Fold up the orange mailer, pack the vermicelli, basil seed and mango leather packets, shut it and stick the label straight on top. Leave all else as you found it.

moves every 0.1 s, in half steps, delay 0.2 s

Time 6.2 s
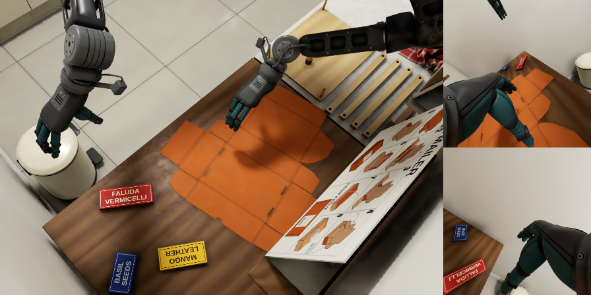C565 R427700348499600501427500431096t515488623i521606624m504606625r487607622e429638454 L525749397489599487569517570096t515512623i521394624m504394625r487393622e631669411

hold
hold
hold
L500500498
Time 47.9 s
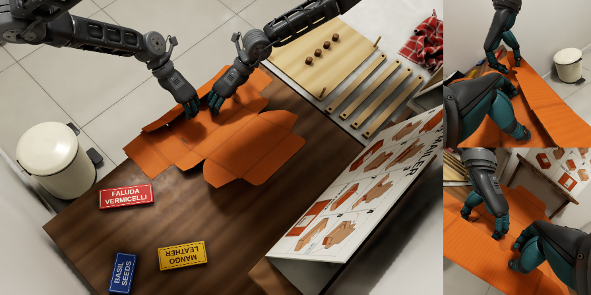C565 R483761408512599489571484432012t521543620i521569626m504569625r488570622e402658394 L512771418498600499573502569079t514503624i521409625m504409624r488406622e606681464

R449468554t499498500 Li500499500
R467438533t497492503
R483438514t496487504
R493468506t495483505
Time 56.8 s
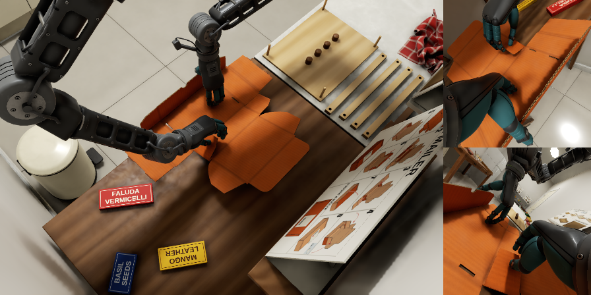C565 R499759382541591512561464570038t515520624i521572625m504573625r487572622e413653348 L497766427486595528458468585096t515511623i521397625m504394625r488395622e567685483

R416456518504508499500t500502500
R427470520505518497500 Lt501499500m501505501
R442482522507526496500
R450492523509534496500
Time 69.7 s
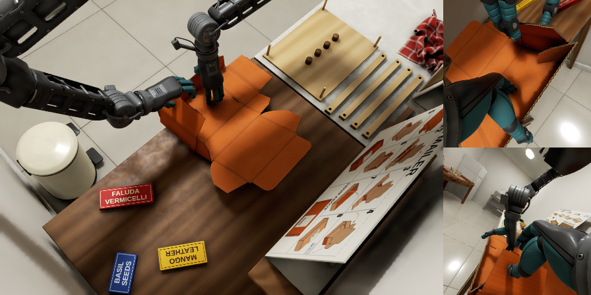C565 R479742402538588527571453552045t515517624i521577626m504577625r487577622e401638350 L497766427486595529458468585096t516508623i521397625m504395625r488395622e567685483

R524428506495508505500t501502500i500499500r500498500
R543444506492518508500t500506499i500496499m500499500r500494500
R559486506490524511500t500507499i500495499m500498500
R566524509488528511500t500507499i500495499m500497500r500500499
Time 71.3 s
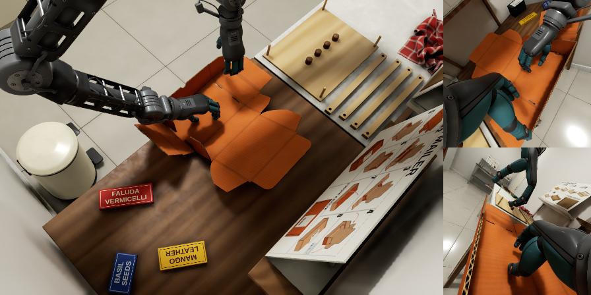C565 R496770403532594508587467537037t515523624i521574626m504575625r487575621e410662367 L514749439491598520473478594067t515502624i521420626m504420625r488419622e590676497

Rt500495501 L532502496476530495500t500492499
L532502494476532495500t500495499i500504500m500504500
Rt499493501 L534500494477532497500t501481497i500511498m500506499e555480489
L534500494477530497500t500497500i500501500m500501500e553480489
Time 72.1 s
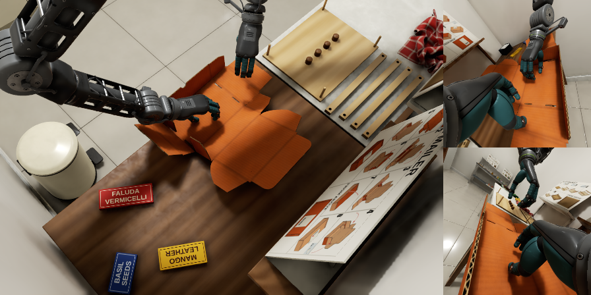C565 R496769403532594508587468537038t515522624i521574626m504575625r487575621e410662367 L527749435500599488517512598046t515483625i521423626m504422626r488421622e611668494

L534502496477530497500
Rt499491502 L534502494476532495500
Rt499490502 L534502494476532495500
L534502494476530495500
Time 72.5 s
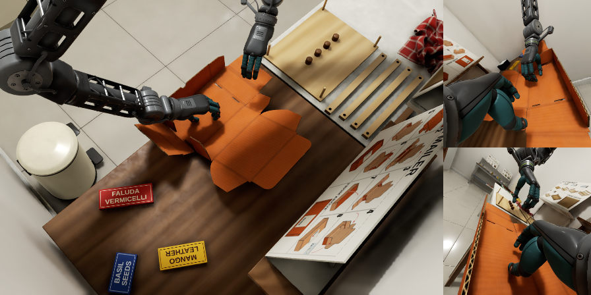C565 R496769403532594508587467537039t515521624i521574626m504575625r487575621e410662367 L533749433498596472538527589048t515485625i521422626m504421626r488421622e619663493

L536502495478530495500
Rt499490501 L535504493478530495500
Rt499489501 L535504491477530497500
L533508490479530497500
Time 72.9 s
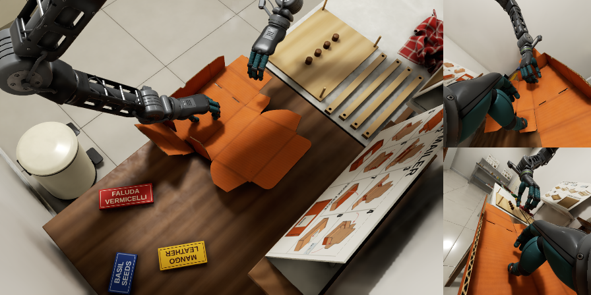C565 R497769403532594508587467537039t515521625i521574626m504575625r487575621e410662367 L540749431494590457557538573048t515485625i521422626m504421626r488421622e625658490

L531516484481526496500t500501500i500499500m500499500r500499500
L528536471485520497500
Rt499489500 L521554460489514498500
L515572445
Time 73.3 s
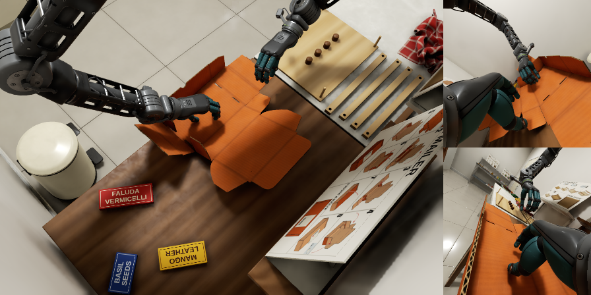C565 R497769403532594508587467537039t515520625i521574626m504575625r487575621e410662367 L546753428487584447570546555049t515485625i521421626m504421626r488420622e629658484

L513580443
Rt499489500 L507554459
L503520485
Rt499488501
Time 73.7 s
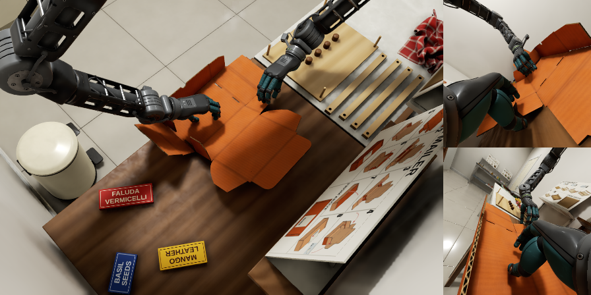C565 R497769403532594508587467537039t515520624i521574626m504575625r487575621e410662367 L548767417485582445572547551049t515485625i521421626m504421626r488420622e625667473

hold
L498500499
Rt499488501 L481500490500498500500
L465498482500496500500t500494500i500506500m500505500r500505500
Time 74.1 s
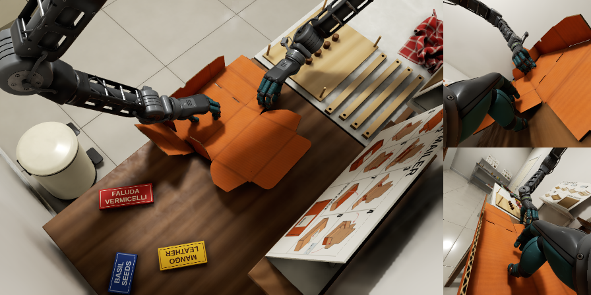C565 R497769403532594508587467537040t515520624i521574626m504575625r487575621e410662367 L548767417485583446572547552049t515485625i521421626m504421626r488420622e625667473

L460484489500496498500
L468470506499498496500t500499500i500506500m500505500r500505500
Rt499488502 L474466512501498494500i500507500m500505500r500506500
L476472510504496493500i500507500m500505500r500506500
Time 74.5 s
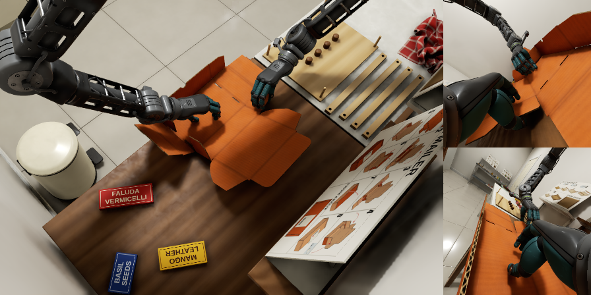C565 R497769403532594508587467537041t515519624i521574626m504575625r487575621e410662367 L542764415488583445571546553042t514483625i521427626m504425626r488425622e622668476

L477476506506496492500i500507500m500505500r500506500
L477480506508496490500i500507500m500506500r500506500
L476484502509494487500i500507500m500506500r500506500
Rt499488500 L473486500511492487500i500507500m500506500r500506500
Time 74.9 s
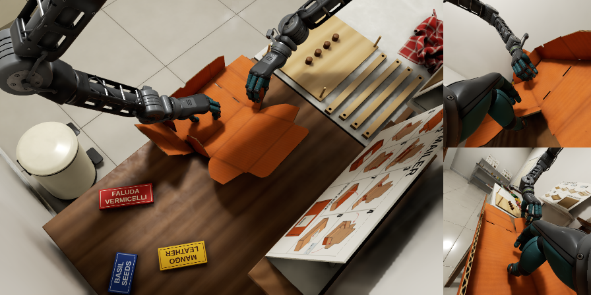C565 R497769403532594508587467537040t515519625i521574626m504575625r487575621e410662367 L537759417494585448572539557036t514485625i521435626m504432626r488432622e620667482

L475488498513492486500i500507500m500506500r500506500
L477490497515494486500i500507500m500506500r500506500
L479494497515494486500i500508499m500506499r500506500
L483496496514494488500m500506500r500506500
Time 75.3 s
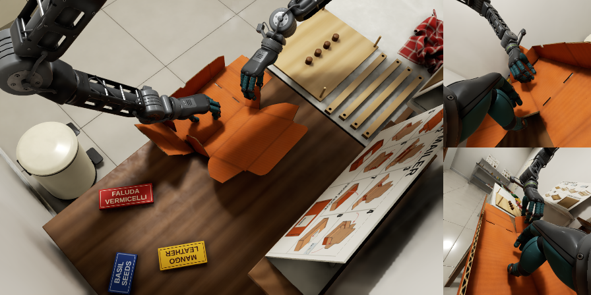C565 R497769403532594508587467537040t515519625i521574626m504575625r487575621e410662367 L532757417505590457572527564028t514485625i521444626m504439626r488440622e615669488

L487500499514494488500m500505500r500506500
L487500499513494486500m500505500r500506499
L487502497513492486500t501493500m500501500r500506499
Rt499488500 L489502497514494488500t501485498i500504499m500501499r500505500
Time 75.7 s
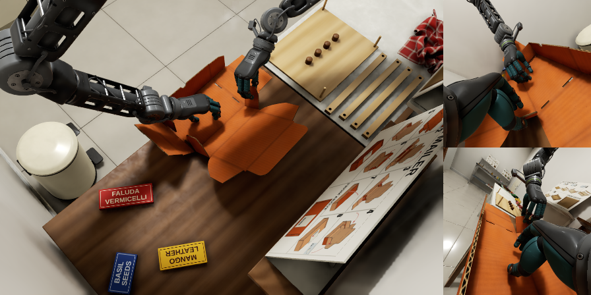C565 R497769403532594508587467537040t515519625i521574626m504575625r487575621e410662367 L529757417516593467571512570022t514485625i521450625m504447625r488448622e611672487

L494500499508496492500t502474495i499510496m500504498
Lt503467490i498516493m500507496
Lt503473490i498513493m500507496
Lt503475490i498518491m501508497r500502499
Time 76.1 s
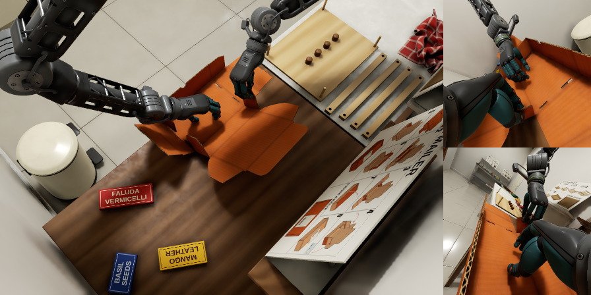C565 R497769403532594508587467537041t515519624i521574626m504575625r487575621e410662367 L528757417521594472569506572000t515467622i521454624m504451623r488452622e609674485

Rt499489501 Lm501507498r501506497
Lt503475490i496519490m501507498
Lt503473489m500507498
Rt499489501 Lr501504498
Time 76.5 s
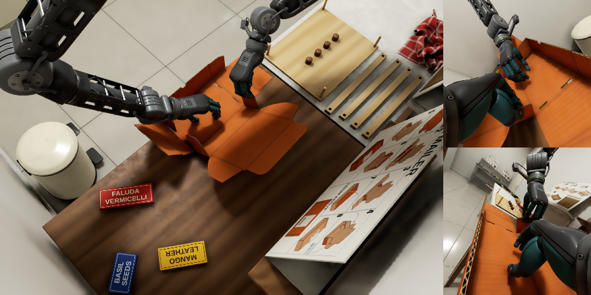C565 R497769403532594508587467537040t515519624i521574626m504575625r487575621e410662367 L528757417521594472569506572000t515467623i520455624m505454623r488453621e609674485

L498502500
Rt499490501 L486504510497500497500
L474508521494500493500
L468514528494500491500
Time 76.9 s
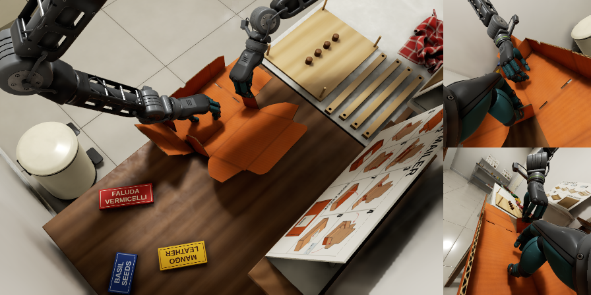C565 R497769403532594508587467537040t515519624i521574626m504575625r487575621e410662367 L527757417522593471569506572000t515468623i521456623m504455624r488454621e608675485

L466518529494500491500t504471488i497516491r500502499e465514507
L468524528492500492500e464514503
L469528526492500492500
L473532525492500492500t506471488m501507496
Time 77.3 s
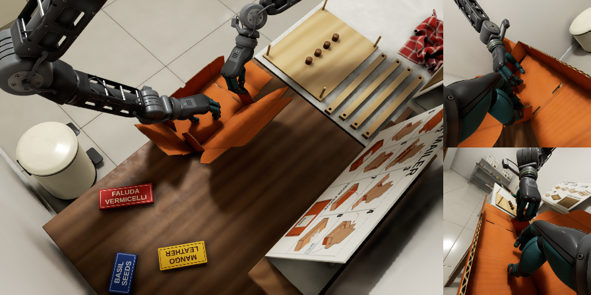C565 R497769403532594508587467537040t515520624i521574626m504575625r487575621e410662367 L522760421528590466570505571000t514468623i521456624m504455624r487454621e601677487

Rt498490501 L476532520494500493500
L483522514497500497500
hold
hold
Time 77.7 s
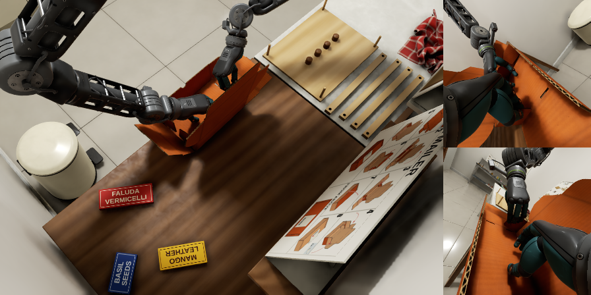C565 R497769403532594508587467537040t515520624i521574626m504575625r487575621e410662367 L518765424533586461570505571000t513467623i521456624m506455624r487454621e594679487

Rt498490501
R498512499 Lt507471488i497517491m499508496
hold
L497504505
Rt498491501 L497508505
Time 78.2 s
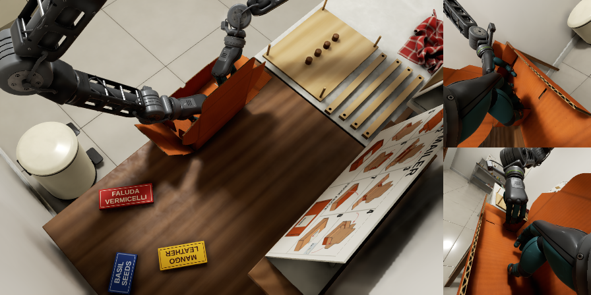C565 R497769403532594508587467537040t515520624i521574626m504575625r487575621e410662367 L518766424533586461570505571000t513467623i521455624m504455624r487454621e594680487

L497514505t508471488m502506496
L499512504
hold
Lt509471488m501507496r501501500
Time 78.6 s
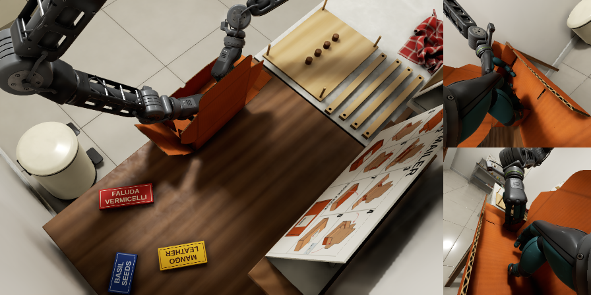C565 R497769403532594508587467537040t515520624i521574626m504575625r487575621e410662367 L517767425533586461570505571000t513468623i521456623m504455623r487454621e593680487

hold
hold
Lm499509495
R498504499
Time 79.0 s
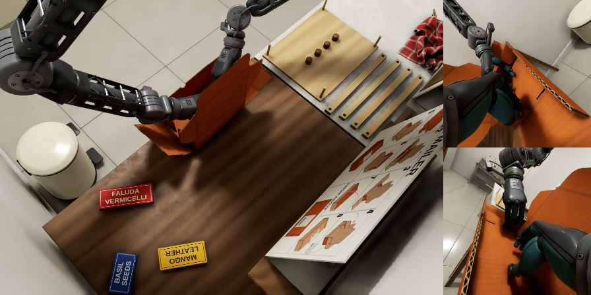C565 R497769403532594508587467537040t515520624i521574626m504575625r487575621e410662367 L517767425533586461570505571000t514468623i521456623m507455623r488454621e593680487

R498468499
R498424500500498498500t499491501 Lt509471487m501508495
R499392502t501501500
R499388502500496500500t501506500
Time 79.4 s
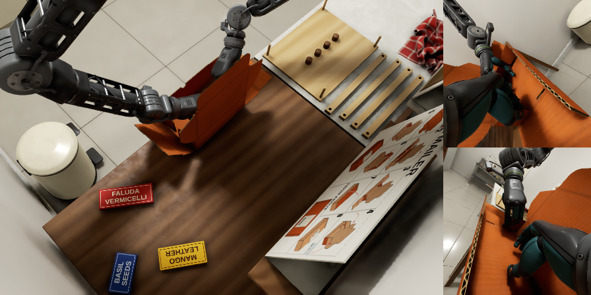C565 R497765403532594508587468537047t514513625i521574626m504575625r487575621e407658366 L517767425533586461570505571000t514468623i521456623m504455623r488454621e593680487

R488398495502494500500t501507499
R474412479502492500500
R451434460504488499500
R433452444506484499500t500501500 L500504502
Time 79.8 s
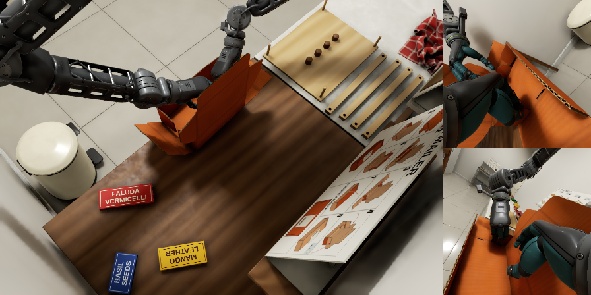C565 R495743402532594509586467540042t515518625i521574626m504575625r487575621e400643358 L517767425533586461570505571000t514467623i521456623m504455623r488454622e593680487

R421466431504482499500 L500502502
R417472430504482499500t500495500i500505500m500505500r500505500
R420484427503484495500t500495500
R423498420500484492500
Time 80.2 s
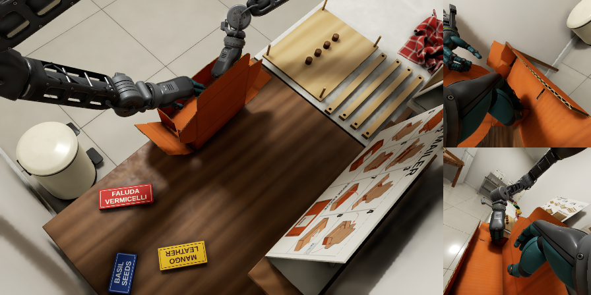C565 R482733391531594515581466548041t515519624i521574626m504575625r487575621e399624346 L517767425533586462570505571000t514467623i521456624m504455623r488454622e594680487

R428510415499486488500m500501500 Lt510471488r500501500
R429514412496486484500
R432518414496486484500
R435522417494486485500
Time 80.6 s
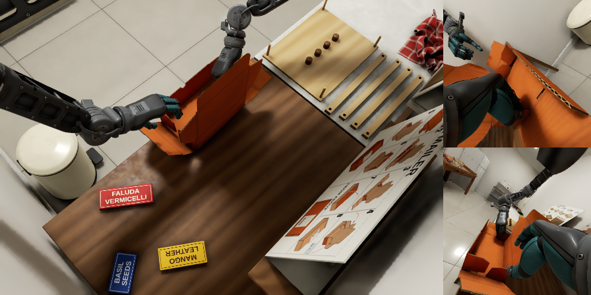C565 R466733374535592519573461556050t515514624i521579626m504580625r487580621e399617345 L517766425533586462570505571000t514467623i521456624m504455623r488454622e594680487

R452542438495490489500
R472566462498492492500
R493590487499496496500
R504596501e531592501
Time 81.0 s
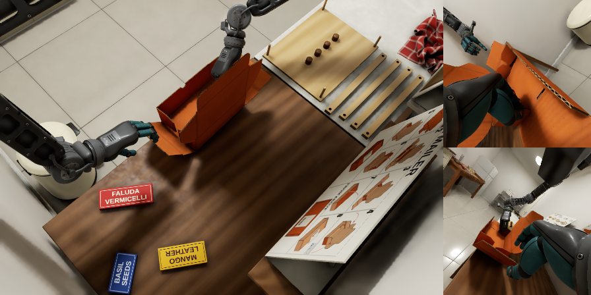C565 R454741359543588520563455564050t515514624i521579626m504580625r487580621e401625344 L517767425533586462570505571000t515467623i521456624m504455623r488454622e594680487

R506566507
R502526501
Lt510471487m502509494
R498500500
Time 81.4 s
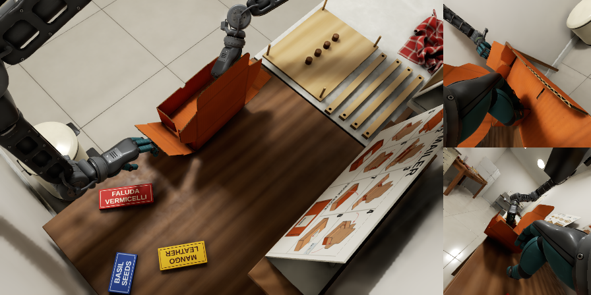C565 R455754359544588520562455564050t515514624i521579626m504580625r487580621e405637345 L517766425533586462570505571000t515467623i521456624m504455623r488453622e594680487

L500504502
R512494507500496500500
R535482524500490498500
R555474538498484499500
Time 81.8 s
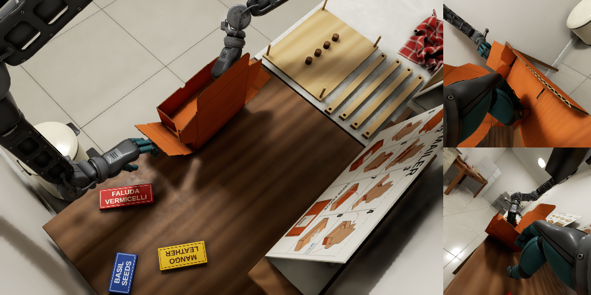C565 R455754360543588520561455565050t515514624i521579626m504579625r487580621e405637344 L517767425533586462570505571000t515468623i521456624m503455623r488454622e594680487

R561470547496484499500
R562474551492488500500
R561480555486494501500
R560488560480500503500
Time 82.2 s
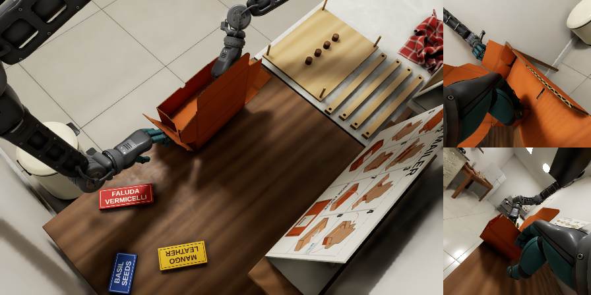C565 R465749367542588522555456572050t515514624i521579626m504579625r487580621e404634344 L517767425533586462570505571000t515467623i521456624m503455623r488454622e594680487

R558496562479504505500
R555506559476508504500
R547518550471508501500
R537528540467508498500 Lr501503498
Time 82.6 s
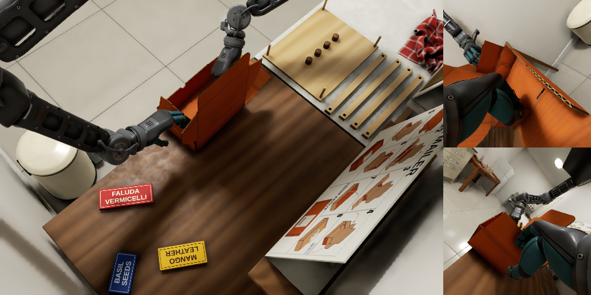C565 R478747378539592509556468577049t515514624i521579626m504578625r487580621e404635345 L517767425533586462570505571000t515467623i521456624m503455623r488454622e594680487

R528542530465508492500i500505500
R514552517469508489500t500506500i500496500m500495500r500495500
R500560502476504487500i500496500
R496554493483502490500m500495500r500495500
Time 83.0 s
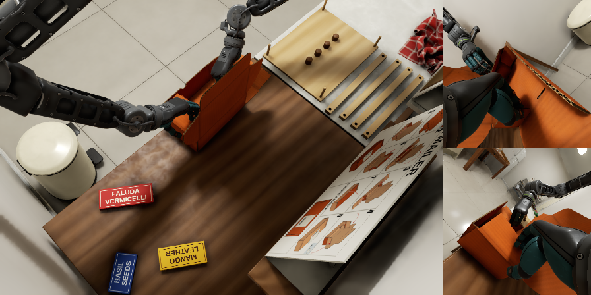C565 R485754385542590486559484579049t515514624i521577625m504579625r487580621e402643354 L517766425533586462570505571000t515467623i521455624m503455623r488455621e594680487

R496538491t500504500i501499500m500495500r500495500
R496526493t500504500i501500500m500495500r500495500
R498522492t500504500m500495500r500496500
R497520495500500502500t500504500i500500501m500495500r500496500 Li497518490m502510494r500502499
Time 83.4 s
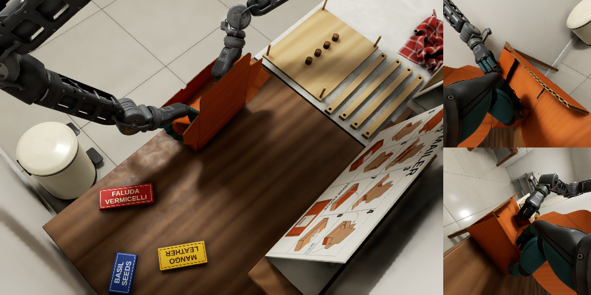C565 R485762384547585478560488579038t515521624i521574625m504572625r487573621e402649361 L517766425533586462570505571000t515467623i521455624m503455623r488455621e594680487

R497518497t500504500i499500500m500501500r500496500
R497518495t500504500i499500500m500501500r500496500
R497516495t500504500i500500499r500496500
R495514495t500504500i501499500r500496500
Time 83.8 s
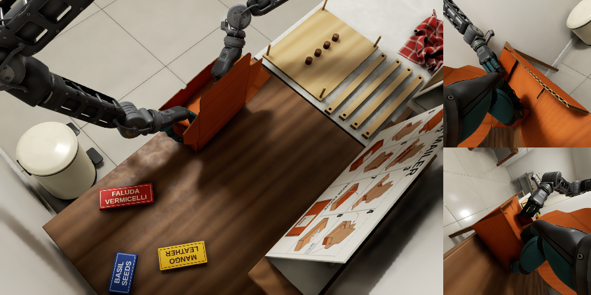C565 R485766384547585478560488579033t515525624i521576626m504571625r487568621e403651362 L517766425533586462570505571000t515467623i521456624m504455623r488455621e594680487

R495512495t500500499i501499500r500502500
R495512495t501513496i500491499m500495499
R495514495t503528489i499482496m500490497
R495514495t505538482i499476493m501486495r501497499
